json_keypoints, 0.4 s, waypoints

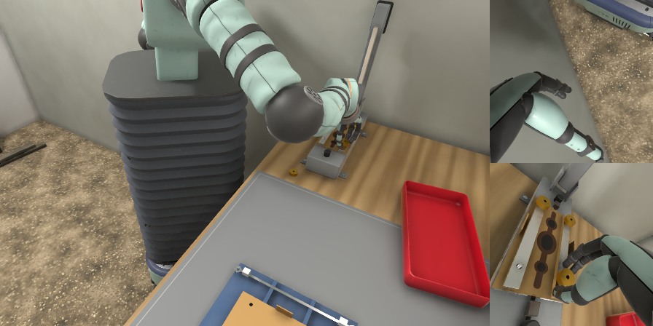R 420 -227 840, -1 0 -100, 89 45 -1, 28, tips 12 19 104, 20 60 106, 5 60 106. L -103 383 500, -68 30 -67, -70 -1 71, 81, tips 13 10 103, 18 -89 104, 3 -89 105. Base. Camera -2 -906 1366, 15 75 -64, 98 -17 3
{"right": {"points": [421.6, -227.3, 960.0, 398.4, -237.8, 840.3, 441.4, -215.9, 839.8], "thumb": [12.4, 19.2, 104.5], "index": [20.3, 60.2, 105.8], "middle": [5.3, 60.0, 105.6]}, "left": {"points": [-20.7, 346.5, 580.4, -137.8, 382.4, 536.3, -67.3, 382.9, 464.5], "thumb": [12.7, 10.3, 103.3], "index": [17.8, -89.0, 104.3], "middle": [3.4, -89.5, 105.3]}, "base": [0.0, 0.0, 0.000]}

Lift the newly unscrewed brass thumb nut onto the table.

{"right": {"points": [422.7, -228.9, 960.9, 401.0, -217.0, 841.0, 443.7, -239.5, 840.7], "thumb": [11.7, 19.0, 104.5], "index": [20.4, 59.8, 105.8], "middle": [5.3, 59.8, 105.7]}, "left": {"points": [-20.6, 346.7, 580.3, -137.7, 382.5, 536.2, -67.2, 383.0, 464.4]}, "base": [0.1, 0.0, 0.000]}
